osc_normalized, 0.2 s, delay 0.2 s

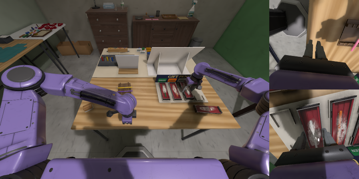R 572 -421 44, 0 0 -100, -1 100 0, 56. L 320 36 62, 0 0 -100, 100 -2 0, 14. Base. Head 0 52. Camera 126 0 612, 62 0 -78, 0 -100 0

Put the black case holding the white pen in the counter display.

[0.000, -0.001, -0.037, 0.000, 0.000, 0.000, 0.02, 0.000, 0.000, 0.000, 0.000, 0.000, 0.000, 0.69, 0.000, 0.000, 0.000, 0.000, 0.000]
